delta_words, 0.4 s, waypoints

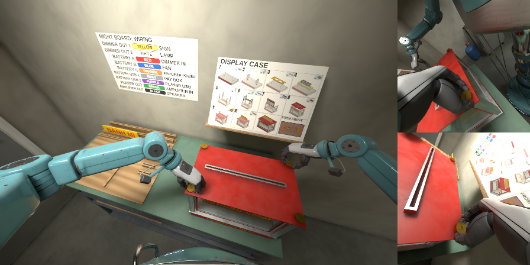R 384 516 336, 1 100 -1, -63 1 78, 22, tips 14 27 124, 21 65 125, 4 62 125. L -29 514 229, -1 100 0, -97 -1 24, 22, tips 15 -28 125, 21 -65 126, 4 -64 125. Base. Head 0 45. Camera 805, 0 70 71, 100 0 0

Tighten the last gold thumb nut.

R right 0 tipaway 1 cw 49 close 15t503513497i499491498m500496499 L near 1 cw 49 close 15t501484496i500510497m501504499 B500500500 E501500
